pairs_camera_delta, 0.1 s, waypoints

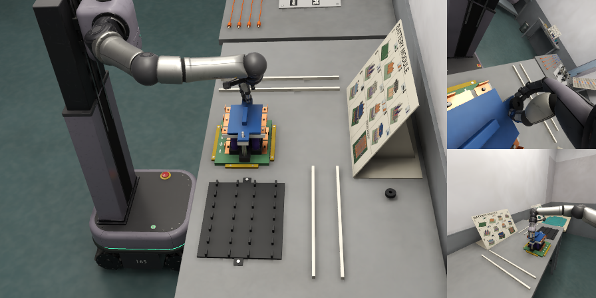R 71 -160 1876, 9 74 66, -18 -64 75, 25, tips 13 22 104, 21 58 105, 5 62 105, -8 34 55. Base. Camera 1263, -9 -74 -67

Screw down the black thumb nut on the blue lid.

position x=-1 y=+1 z=+0 rotation rx=+4.0 ry=+31.6 rz=+28.3 grip=-17 thumb thumb_x=+1 thumb_y=+13 thumb_z=-4 index index_x=-2 index_y=-8 index_z=-2 middle middle_x=+0 middle_y=-8 middle_z=-2 ring ring_x=+0 ring_y=+0 ring_z=-1 | base forward=+0 left=+0 turn_left=+0.0
